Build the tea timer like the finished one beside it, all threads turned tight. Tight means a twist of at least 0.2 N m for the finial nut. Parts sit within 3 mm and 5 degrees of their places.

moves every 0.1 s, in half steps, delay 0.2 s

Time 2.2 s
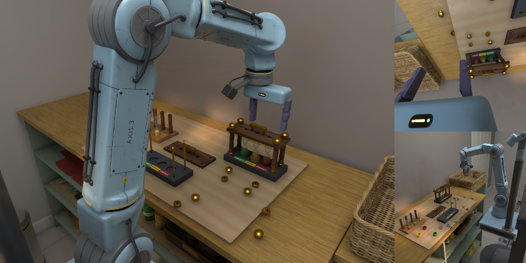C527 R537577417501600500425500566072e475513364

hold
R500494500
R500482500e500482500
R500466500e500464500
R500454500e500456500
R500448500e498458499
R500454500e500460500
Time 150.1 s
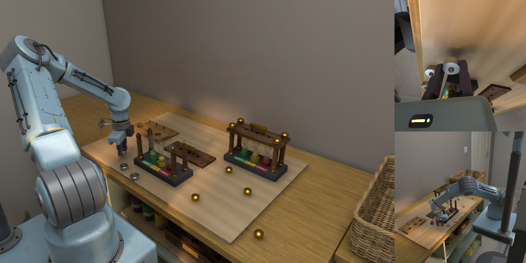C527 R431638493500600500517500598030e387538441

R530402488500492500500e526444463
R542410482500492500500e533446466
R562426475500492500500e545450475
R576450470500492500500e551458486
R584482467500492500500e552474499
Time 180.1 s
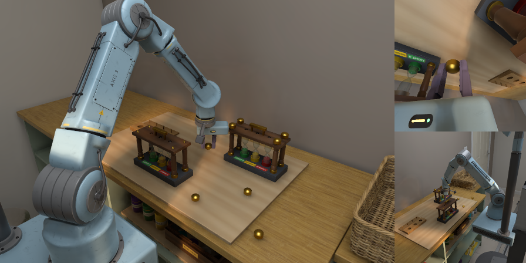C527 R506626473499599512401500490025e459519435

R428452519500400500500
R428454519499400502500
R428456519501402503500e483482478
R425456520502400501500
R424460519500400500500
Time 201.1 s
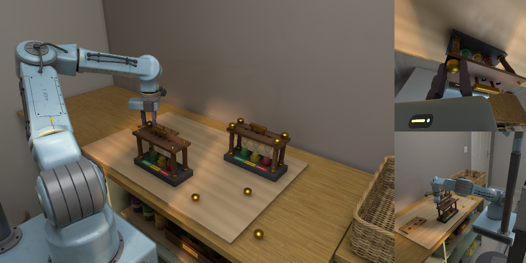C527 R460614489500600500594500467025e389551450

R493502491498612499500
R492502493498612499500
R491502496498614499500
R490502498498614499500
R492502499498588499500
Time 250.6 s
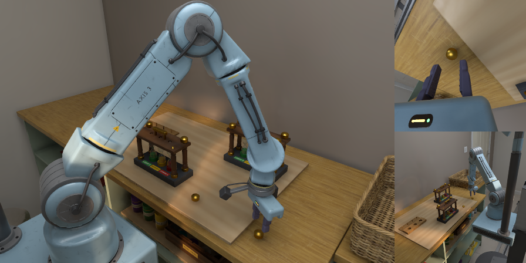C527 R540641397499600500467500595038e498520399

R500540496
R499540497
R501532498
R501522496500500500462
R501510496
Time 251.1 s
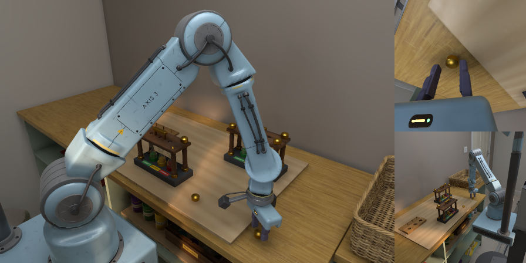C527 R540649396500600500468501595038e503524399

hold
R500500500
hold
hold
R500498500
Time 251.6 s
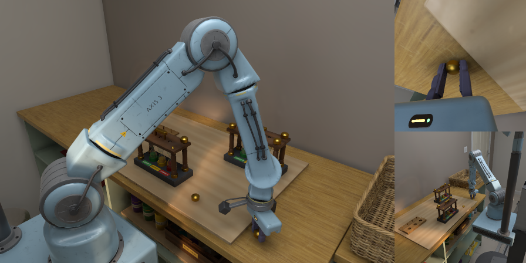C527 R540652396500600500468501595025e505526399

R497486503
R487474510
R467478528
R447488546500498500500
R438490553500494500500
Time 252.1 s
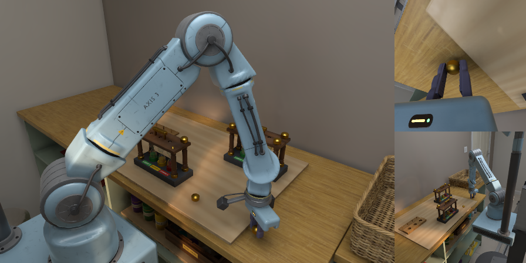C527 R537648399500600500468500595025e501523400

R441484552500486500500
R451470543500452500500
R463456533499418502500e452464496
R467452530501404503500e453464488
R463454533502398501500e455464482
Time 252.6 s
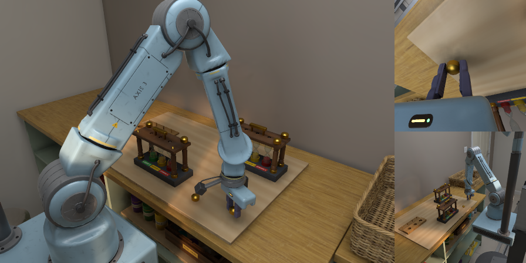C527 R523641411500600499437501578025e489515405

R461456534500400500500e459466479
R460456536500400500500e461470478
R460460536500402500500
R460460536500400500500
R460460536500400500500
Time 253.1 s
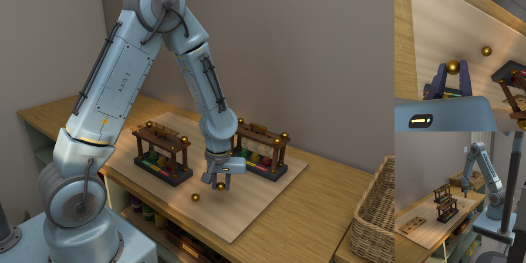C527 R513630420500600500400500503025e480508401

R460462536500402500500
R459462538499400502500
R459464538499400502500
R458464539502402501500
R457464539502400501500
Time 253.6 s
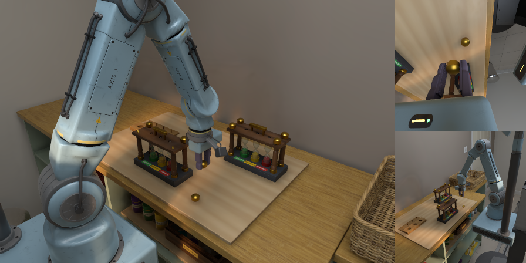C527 R502619430501600499440500420025e471502395

R457468537500402500500
R458470539500402500500
R456472541499404502500
R459476538499412502500
R468484530502428501500
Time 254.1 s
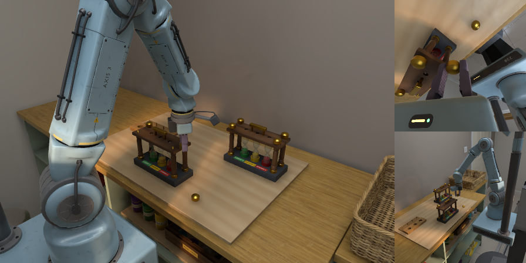C527 R489610442501600500537500407025e465499391

R477496519502452501500
R487502510500472500500
R495506507500486500500
R499504502499494502500
hold
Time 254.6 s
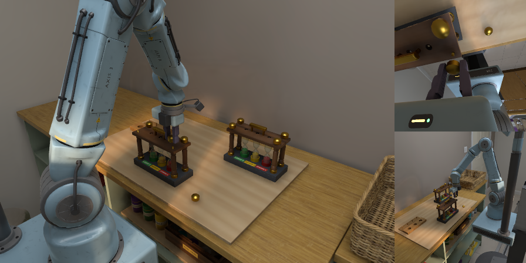C527 R483608447501600501573500431025e465499391

hold
hold
R501510503
R504520506
R504522506
R501518503
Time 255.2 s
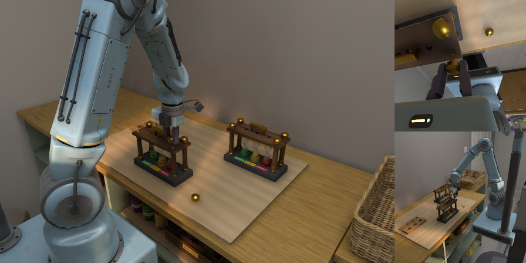C527 R483609447500600501573500432025e467500392

R500514500
R500512500500508500500
R497508497498548499500
R491504494498592499500
R490504494500610500500
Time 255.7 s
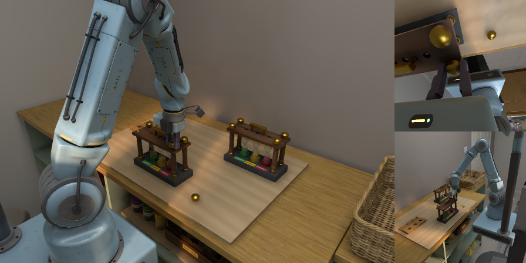C527 R484614448500600501568500427025e469502396

R488504497500610500500
R489504500498610499500
R488504502498610499500
R490504504498612499500
R491504507498610499500
